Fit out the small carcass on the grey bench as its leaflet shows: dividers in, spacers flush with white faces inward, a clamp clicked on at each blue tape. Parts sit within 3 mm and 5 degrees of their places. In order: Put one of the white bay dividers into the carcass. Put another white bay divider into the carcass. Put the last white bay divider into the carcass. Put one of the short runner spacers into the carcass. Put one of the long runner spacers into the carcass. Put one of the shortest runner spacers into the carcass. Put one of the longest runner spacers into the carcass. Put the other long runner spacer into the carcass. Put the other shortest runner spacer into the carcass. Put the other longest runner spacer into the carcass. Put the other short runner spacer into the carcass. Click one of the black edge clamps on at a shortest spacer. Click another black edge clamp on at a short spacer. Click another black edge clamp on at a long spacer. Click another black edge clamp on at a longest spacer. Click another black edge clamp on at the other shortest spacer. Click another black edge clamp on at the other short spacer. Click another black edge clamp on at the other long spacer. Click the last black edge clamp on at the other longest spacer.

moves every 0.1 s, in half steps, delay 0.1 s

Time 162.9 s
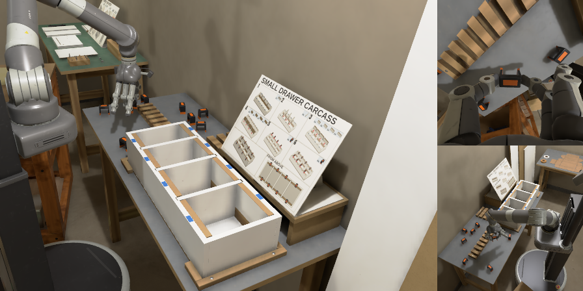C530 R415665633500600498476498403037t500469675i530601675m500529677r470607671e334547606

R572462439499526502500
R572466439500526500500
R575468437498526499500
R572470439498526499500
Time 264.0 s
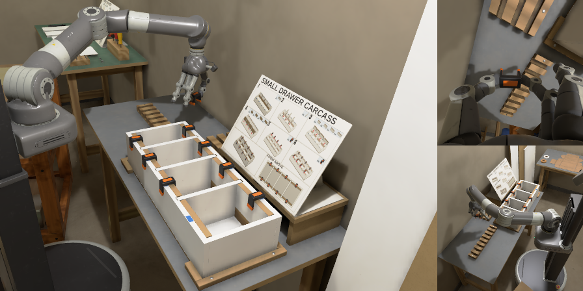C530 R481655638499600499439499421037t500469675i530595676m500529677r470603673e384583626

R505470410498462501500e504450476
R505474410498462501500e505452474
R505476410498462499500e508450471
R505478410500464500500e508450469
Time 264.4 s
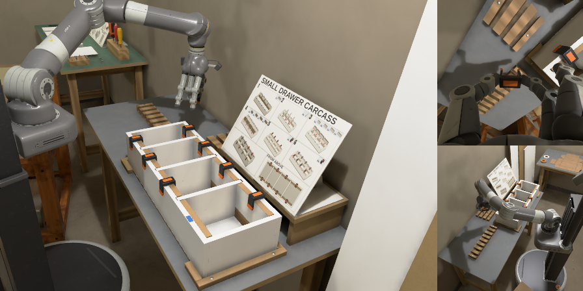C530 R482648616499600498468498405037t500469675i530595677m500529677r470603673e384571621

R503480410498464501500
R505482410498462501500
R505486410498462499500
R505490410500464500500
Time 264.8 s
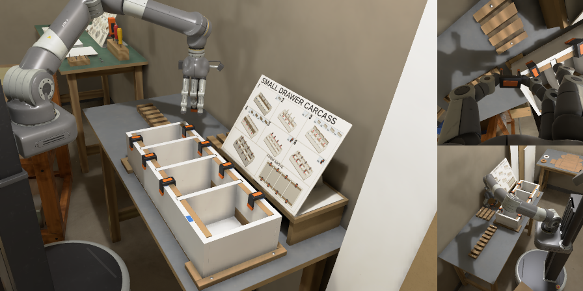C530 R483644596500600498498498400037t500469675i530595677m500529677r470603673e387559613

R503492412500464500500
R505494412498464499500
R505496410498464499500
R505500412498464499500
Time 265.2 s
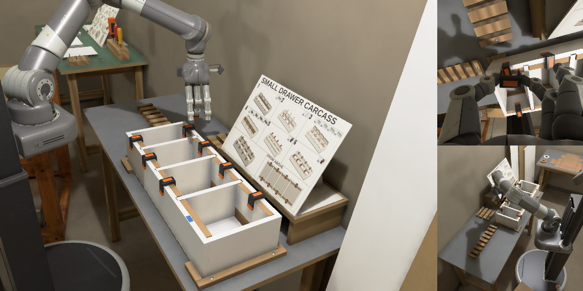C530 R485642576501600498526498404037t500469675i530595677m500529677r470603673e391549603

R505502412500462500500e524474457
R505502412500462500500
R503504410498464499500
R503506410498464499500
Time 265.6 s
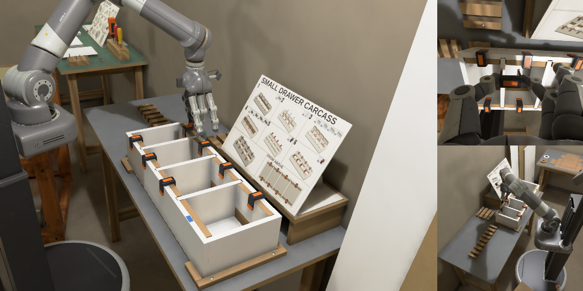C530 R486643556501600498553498415037t500469675i530595677m500529677r470603673e397543592

R505504412500464500500
R505504412500462500500
R505506410498462499500
R503504410498464499500
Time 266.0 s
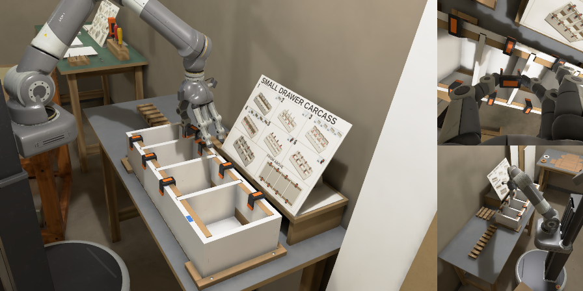C530 R487644536502600499576498435037t500469675i530595677m500529677r470603673e403538579

R505504412500464500500
R505504412501464498500
R505506410499464498500
R505504412498462499500e528504450
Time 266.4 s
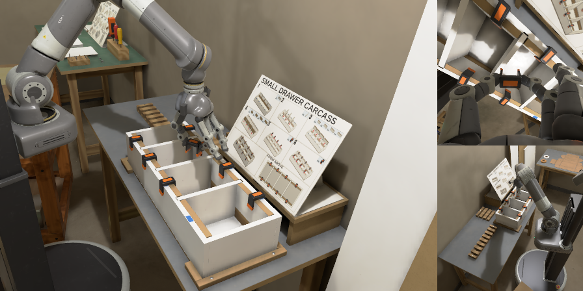C530 R488646516502600499591498459037t500469675i530595677m500529677r470603673e409536566

R503504412500462500500e528508450
R505506410500464500500
R503506410498464499500
R505504412499462498500
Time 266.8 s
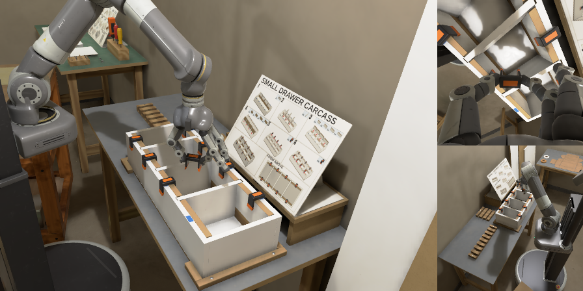C530 R489647499502600500599498484037t500469675i530595677m500529677r470603673e416538554

R505504412501462498500
R503508410500464500500
R505510410500464500500
R505510412499462498500
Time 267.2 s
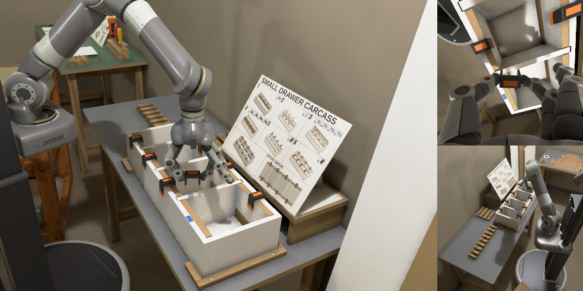C530 R490649476502600501599498517037t500469675i530595677m500529677r470603673e421541540

R503512412499462498500
R504512416498466499500
R504512433500472500500
R502508453501480498500
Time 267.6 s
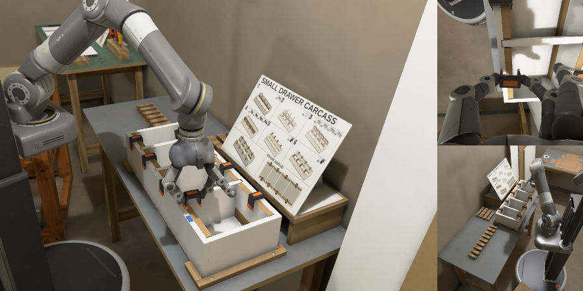C530 R491651459502600501591498541037t500469675i530595677m500529677r470603673e426546525

R501504473499490498500
R500500492
R501500498
hold
